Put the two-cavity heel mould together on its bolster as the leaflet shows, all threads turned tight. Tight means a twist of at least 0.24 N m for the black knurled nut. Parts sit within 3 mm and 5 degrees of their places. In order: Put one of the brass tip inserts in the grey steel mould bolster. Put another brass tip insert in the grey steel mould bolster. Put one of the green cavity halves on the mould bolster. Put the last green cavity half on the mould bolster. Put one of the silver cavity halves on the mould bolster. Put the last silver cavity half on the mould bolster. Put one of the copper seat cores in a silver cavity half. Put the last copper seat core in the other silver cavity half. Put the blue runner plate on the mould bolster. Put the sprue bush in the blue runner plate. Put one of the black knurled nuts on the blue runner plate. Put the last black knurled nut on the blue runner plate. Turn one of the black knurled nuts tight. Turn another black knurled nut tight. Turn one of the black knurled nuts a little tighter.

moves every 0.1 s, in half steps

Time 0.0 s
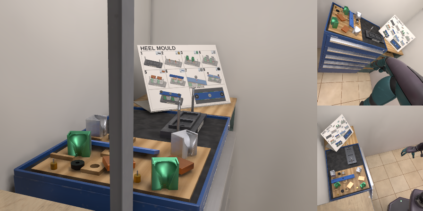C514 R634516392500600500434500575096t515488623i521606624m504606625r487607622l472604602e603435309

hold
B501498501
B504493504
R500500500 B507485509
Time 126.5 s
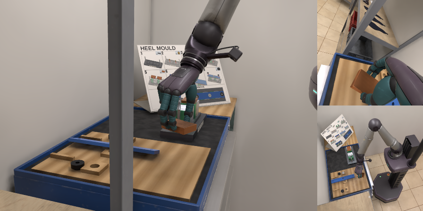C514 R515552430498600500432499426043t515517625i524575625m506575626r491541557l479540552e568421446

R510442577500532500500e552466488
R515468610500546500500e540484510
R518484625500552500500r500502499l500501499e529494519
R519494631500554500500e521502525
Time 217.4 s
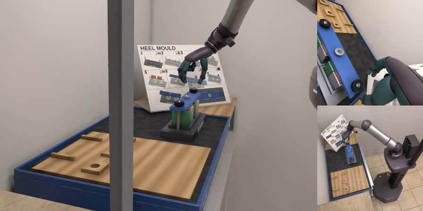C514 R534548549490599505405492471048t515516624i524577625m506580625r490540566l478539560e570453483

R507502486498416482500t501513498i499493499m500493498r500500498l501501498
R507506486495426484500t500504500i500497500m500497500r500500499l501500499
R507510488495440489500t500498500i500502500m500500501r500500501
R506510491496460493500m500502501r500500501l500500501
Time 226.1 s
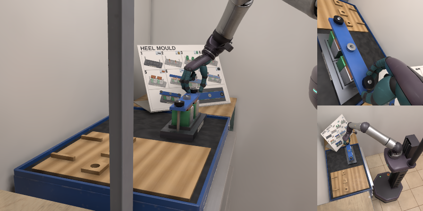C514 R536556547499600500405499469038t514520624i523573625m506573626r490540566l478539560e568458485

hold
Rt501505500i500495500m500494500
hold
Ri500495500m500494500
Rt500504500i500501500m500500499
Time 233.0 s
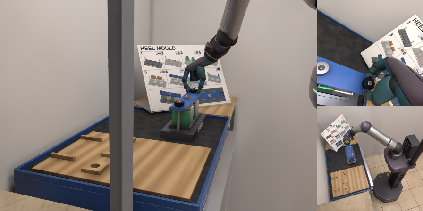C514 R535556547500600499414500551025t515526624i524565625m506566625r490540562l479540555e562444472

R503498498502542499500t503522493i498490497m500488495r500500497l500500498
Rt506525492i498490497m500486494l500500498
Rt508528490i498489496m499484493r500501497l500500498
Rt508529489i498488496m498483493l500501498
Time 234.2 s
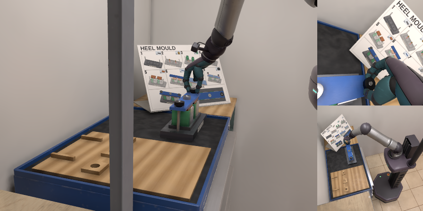C514 R535556546500600500438500578023t512528623i524563624m508568625r490542556l478542551e558442466

R507498503500522500500t511528489
R507498503500538500500
R507496503500536500500
hold
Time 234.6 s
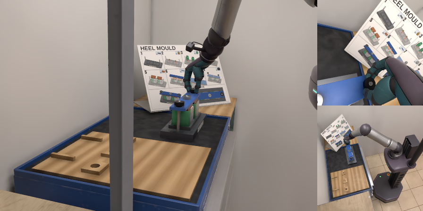C514 R535556547500600499449500586023t513527624i524563624m508568625r490542556l478542551e556442463

hold
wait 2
Rt506515496i499495498m498490496
Rt500499500i500499500m500499500
Rt500498500i500502500m500502500
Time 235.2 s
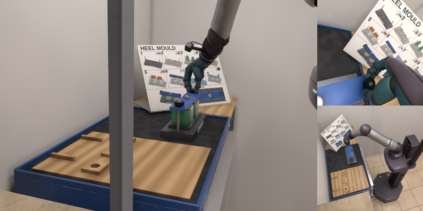C514 R535556547500600499452500588025t513526624i524563624m507569626r490542556l478542551e555442463

Rt500496500i500504500m501504500
Rt501491500i500510500m500509500r500499502l500499501
Rt501491500i500511500m499508499r500497503l500498505
Rt501495501i499510501m499504500r500499506l500499504
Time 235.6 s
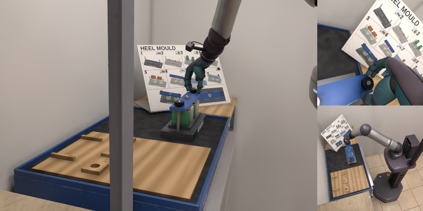C514 R536556547500600500453500588045t514517624i525575625m507577625r490540559l478540554e556442463

Ri499503501m499500500r500499504l501498504
R501488497t501501500r500500503l501499504
R501468497t501501500r500500502l501499504
R497454485500486500500r500500502
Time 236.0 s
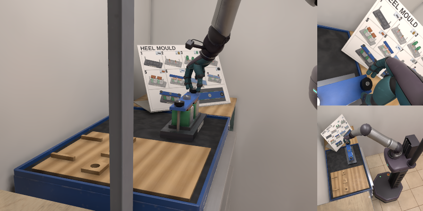C514 R535553547500600500453500588044t515517624i524577626m507577625r490540563l479539558e556441462

R491456465500462500500r500500502
R485468445500438500500r500500502
R481482431500422500500r500500502
R479492425501412502500e539480515
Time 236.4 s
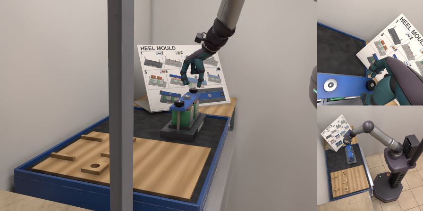C514 R533548538501600500424500565044t515517624i524576626m507577625r490540566l479539559e561434460

R477498422499408503500e531490518
R477500422498408501500e521498517
R478498423498408501500
R477498422498408501500
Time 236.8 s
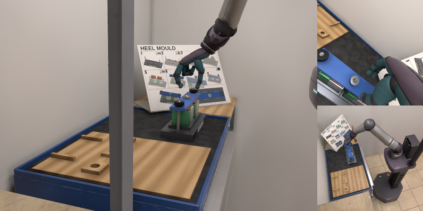C514 R529548526500600500402500522044t515517624i524576626m507577625r490540566l479539559e565433463

R479500421498408501500
R477500422498408501500
R477500422500408500500
R477500422500408500500
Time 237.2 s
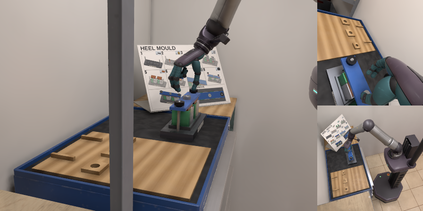C514 R524548511500600501408500461044t515517624i524576626m507577625r490540566l479539559e564435464

R476498420499408498500
R477498422497410499500
R479500425497412499500
R483502434500424500500e476516492
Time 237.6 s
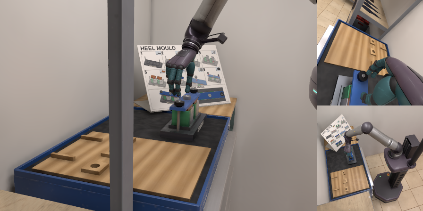C514 R520548498500600500442500419044t515517624i524576626m507577625r490540566l479539559e559438462

R486508449500442500500
R494510468500462500500
hold
R501502494
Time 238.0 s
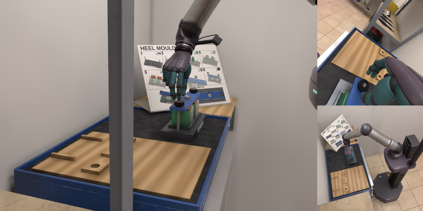C514 R519549493500600500461500408044t515517624i524576626m507577625r490540566l479539559e556440461

hold
hold
R502512499
R500524500
R500534500
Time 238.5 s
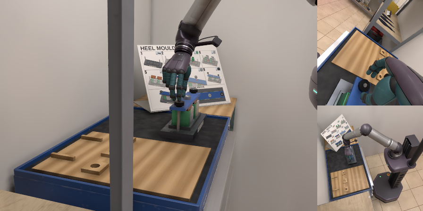C514 R519551492500600500461500408044t515517624i524576626m507577625r490540566l479539559e556441462

R500534500
R502524499
hold
hold
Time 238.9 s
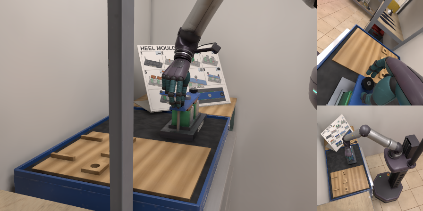C514 R519556493500600500461500408044t515517624i524576626m507577625r490540566l479539559e554444463

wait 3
R503498501
hold
hold
Rt500505500i500494500m500495500
hold
Rt500505500i500494500m500495500
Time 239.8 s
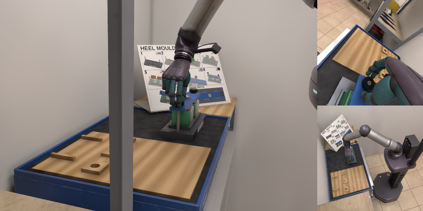C514 R519556493500600500461500408039t515520624i524573626m507574625r490540566l479539559e554444463

Rt500504500i500494500m500495500
Rt500504500i500494500m500495500
Rt500504500i500496500m500495500
Rt500505500i500499500m500499500
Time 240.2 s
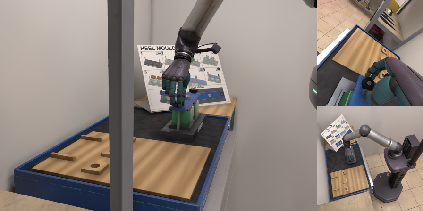C514 R519556493500600500461500408028t515524625i524568626m507568626r490540566l479539559e554444463

Rt501511497i499492498m499495498r500500499
R503500501t502523493i498486496m499489496r500500497l500501498
Rt503531488i497481494m499484493l501500497
R502498499500516500500r500500497l501500497
R502498499500546500500t503531488i497480493m500484494r500500497l501501498
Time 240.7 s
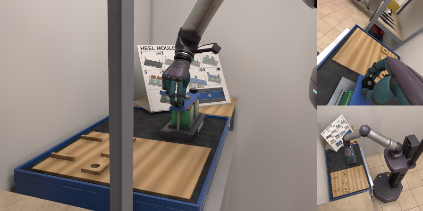C514 R519556493500600500461500408024t515527624i524567626m506566625r490540563l479539557e554444463

R502498499500574500500m500485494r500500497l500500498
R502498499500590500500t505528490i497482494m500487495r500500497l500500498
R503498501500578500500t508530489m499486494r500500497l500500498
R503498501500548500500t509531488i497482494m499485494l500501498
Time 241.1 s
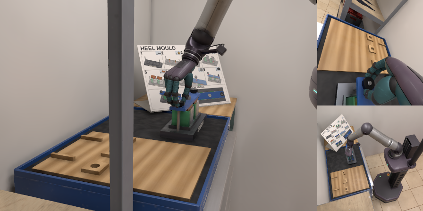C514 R519556493500600499423500437024t511527624i524565626m506566625r490540559l479539554e558438461

Rr500501498l500501498
hold
hold
R502498499500530500500t510531488r499501499l500501499e513484494
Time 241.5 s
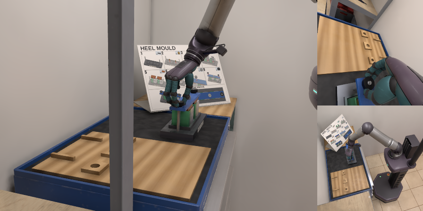C514 R519556493500600499417500444023t511528624i525565626m506566625r490541557l479540552e558436460

R502498499500554500500
R502498499500552500500
Rt510531487i496481493r500501499
hold
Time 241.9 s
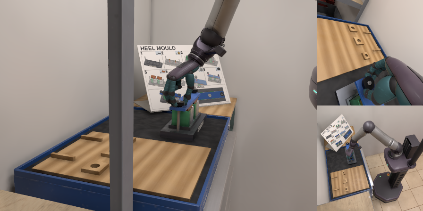C514 R519556493500600499406500466023t512528624i525565626m506566625r490542557l478541551e561433458

hold
hold
R502498499500530500500t511531488i495480493r500501500
R502498499500554500500
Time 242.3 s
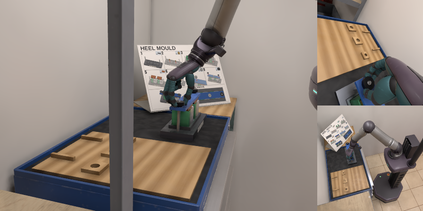C514 R519556493500600499405500467023t512527624i525565626m506566625r490542556l478541551e561433458

R502498499502552499500
hold
hold
Rt512532487
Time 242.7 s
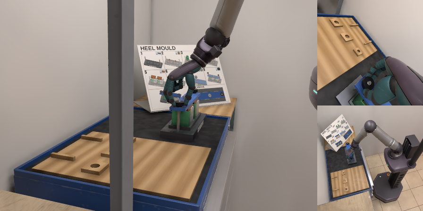C514 R519556493500600500400500492023t513527624i524566626m506565625r490543556l478541551e562430455

hold
R502498499500506500500
R502498499500530500500
R502498499500554500500
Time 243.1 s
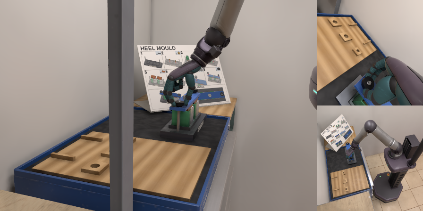C514 R519556493500600500400500497023t513527624i524566626m506565625r490543556l478541551e562430455

R503498498500550500500
hold
hold
Rt515532487
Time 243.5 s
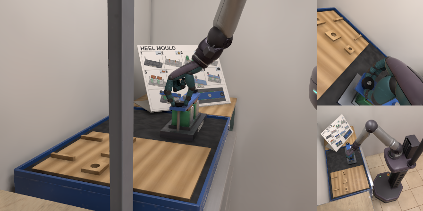C514 R519556493500600499402500517023t511527624i524565626m506565625r490543556l478541551e563428453

hold
R502498499500506500500
R502498499500524500500
R502498499500542500500
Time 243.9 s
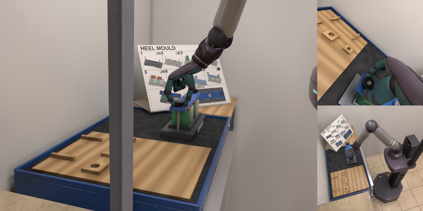C514 R519556493500600499402500521023t511527624i524565626m506565625r490543556l478541551e563427452

R502498499500538500500t516533487
hold
hold
Rt518533486
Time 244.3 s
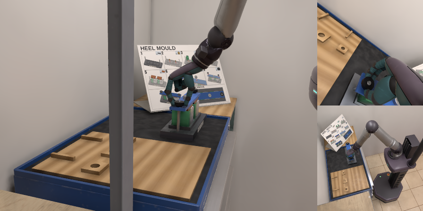C514 R519556493500600499407500536023t510527624i524565626m506565625r490543556l478541551e562427450

hold
Rt513526492i497485495m499490496
Rt505509499i499495499m500496499
Rt500499500i500501500m500501500
Rt501497500i500503500m500503500
Rt501495500i500505500m500505500
